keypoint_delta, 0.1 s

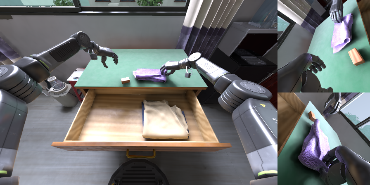R 202 454 570, -16 94 31, -92 -26 29, 7, tips 16 44 119, 21 65 124, 4 66 123, -13 68 122, -28 69 109. L -191 364 564, -2 98 22, -84 10 -54, 54, tips 15 -12 124, 21 -82 125, 4 -82 125, -13 -82 121, -27 -84 109. Base. Head 0 39. Camera 631, 0 76 65, 100 0 0

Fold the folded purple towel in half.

R502503500487498504500500500t500499501i500494499m500497501r500496500l500496500 L500500500504500503496501498t500500500i500501500m500500500r500501500l500500500 B500500500
